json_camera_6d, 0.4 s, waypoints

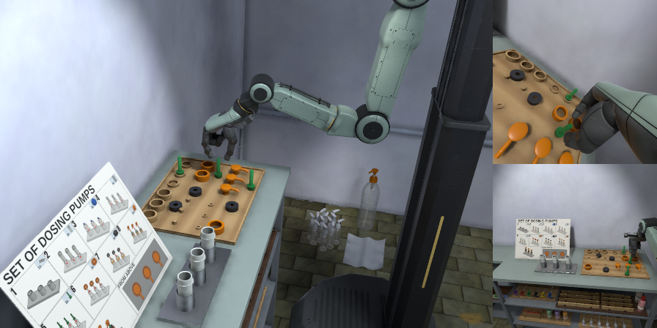R -88 -31 1633, -3 86 50, -97 -14 18, 19, tips 19 29 149, 20 82 151, 8 52 89, -14 48 79. Camera 883, 4 -87 -50
{"arm": {"position": [-0.088, -0.031, 1.633], "rotation": [-0.230, 0.481, -0.846, -0.973, -0.144, 0.183], "gripper": 0.019, "thumb": [0.019, 0.029, 0.149], "index": [0.020, 0.082, 0.151], "middle": [0.008, 0.052, 0.089], "ring": [-0.014, 0.048, 0.079]}}

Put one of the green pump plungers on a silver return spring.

{"arm": {"position": [-0.089, -0.003, 1.649], "rotation": [-0.230, 0.481, -0.846, -0.972, -0.146, 0.182], "gripper": 0.007, "thumb": [0.019, 0.036, 0.149], "index": [0.021, 0.071, 0.151], "middle": [0.008, 0.052, 0.090], "ring": [-0.014, 0.048, 0.080]}}
